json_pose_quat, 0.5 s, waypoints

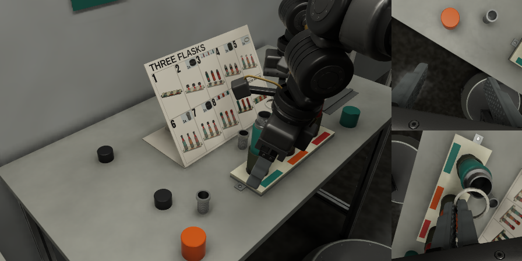R 427 86 229, 3 0 -100, 100 9 3, 5. L 445 378 270, 25 -6 -97, -21 -98 0, 74. Base. Camera 433 872 687, 21 -79 -58, -97 -26 0
{"right": {"position": [0.427, 0.086, 0.229], "rotation": [0.010, 0.675, 0.738, 0.008], "gripper": 0.005}, "left": {"position": [0.445, 0.378, 0.270], "rotation": [0.016, 0.986, -0.105, 0.130], "gripper": 0.074}, "base": [0.000, 0.000, 0.000]}

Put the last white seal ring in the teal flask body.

{"right": {"position": [0.423, 0.085, 0.230], "rotation": [0.012, 0.675, 0.738, 0.010], "gripper": 0.006}, "left": {"position": [0.442, 0.376, 0.272], "rotation": [0.016, 0.986, -0.105, 0.132]}, "base": [0.024, 0.000, 0.031]}
